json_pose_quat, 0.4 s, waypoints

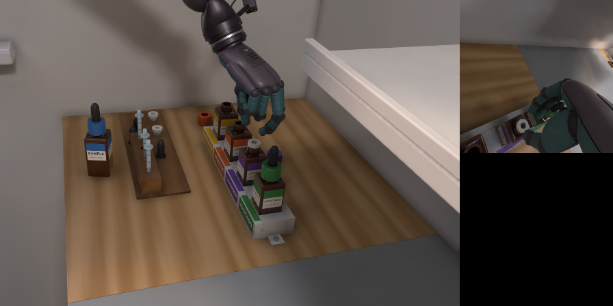R 539 -359 151, 0 0 -100, 0 -100 0, 24, tips 15 27 124, 24 66 125, 6 66 125, -10 40 64, -21 39 57. Base. Camera -84 -709 534, 71 46 -53, 57 -82 7
{"arm": {"position": [0.539, -0.359, 0.151], "rotation": [0.000, -1.000, 0.001, -0.001], "gripper": 0.024, "thumb": [0.015, 0.027, 0.124], "index": [0.024, 0.066, 0.125], "middle": [0.006, 0.066, 0.125], "ring": [-0.010, 0.040, 0.064], "little": [-0.021, 0.039, 0.057]}, "base": [0.000, 0.000, 0.000]}

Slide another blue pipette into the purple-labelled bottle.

{"arm": {"position": [0.538, -0.349, 0.153], "rotation": [0.000, -1.000, -0.013, -0.001], "gripper": 0.026, "thumb": [0.015, 0.026, 0.124], "index": [0.024, 0.067, 0.125], "middle": [0.006, 0.067, 0.126], "ring": [-0.010, 0.040, 0.066], "little": [-0.020, 0.039, 0.059]}}
